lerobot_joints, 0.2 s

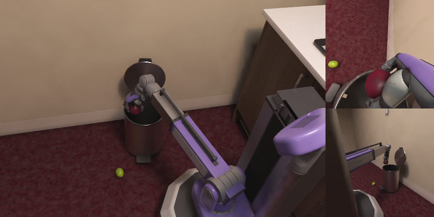R joints 69 99 163 17 -82 -46, 338 -606 413, -21 9 -97, 89 -39 -23, 63, tips 15 7 123, 21 85 123, 4 87 123, -13 82 119, -28 81 107. Torso joints 36. Camera 538 564 1714, -20 -65 -73, -97 23 6
{"j1.pos": 69.3, "j2.pos": 98.7, "j3.pos": 162.6, "j4.pos": 17.0, "j5.pos": -81.8, "j6.pos": -45.7, "grip.pos": 68, "thumb_x.pos": 14.6, "thumb_y.pos": 7.3, "thumb_z.pos": 122.7, "index_x.pos": 21.4, "index_y.pos": 84.6, "index_z.pos": 123.2, "middle_x.pos": 3.7, "middle_y.pos": 86.5, "middle_z.pos": 122.9, "ring_x.pos": -13.0, "ring_y.pos": 81.7, "ring_z.pos": 119.3, "little_x.pos": -27.8, "little_y.pos": 81.3, "little_z.pos": 106.5, "t1.pos": 36.1}

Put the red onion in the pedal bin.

{"j1.pos": 72.4, "j2.pos": 95.5, "j3.pos": 174.6, "j4.pos": 15.9, "j5.pos": -82.3, "j6.pos": -50.5, "grip.pos": 52, "thumb_x.pos": 13.9, "thumb_y.pos": 30.2, "thumb_z.pos": 118.8, "index_x.pos": 20.9, "index_y.pos": 71.9, "index_z.pos": 123.1, "middle_x.pos": 4.1, "middle_y.pos": 78.6, "middle_z.pos": 122.0, "ring_x.pos": -12.0, "ring_y.pos": 77.4, "ring_z.pos": 118.8, "little_x.pos": -27.8, "little_y.pos": 81.9, "little_z.pos": 106.5, "t1.pos": 36.1}
